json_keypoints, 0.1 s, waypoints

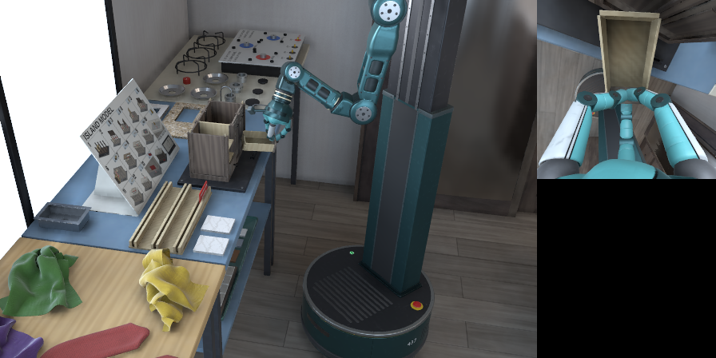R 351 -197 113, -3 -29 -96, -81 -55 20, 0, tips 0 -6 148, 5 3 151, -11 7 152. Base. Camera 1410 1294 1120, -48 -69 -54, -82 57 1
{"arm": {"points": [354.6, -161.6, 227.8, 358.8, -191.0, 111.1, 342.4, -202.1, 115.1], "thumb": [0.0, -6.2, 148.0], "index": [5.0, 2.9, 151.0], "middle": [-11.4, 6.6, 152.2]}, "base": [0.0, 0.0, 0.000]}

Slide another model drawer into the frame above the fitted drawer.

{"arm": {"points": [412.8, -141.3, 238.8, 434.8, -137.4, 117.8, 385.8, -160.1, 120.2], "thumb": [0.0, 13.6, 133.6], "index": [-27.3, -16.2, 118.6], "middle": [26.5, -15.3, 118.5]}, "base": [0.1, 0.0, 0.000]}
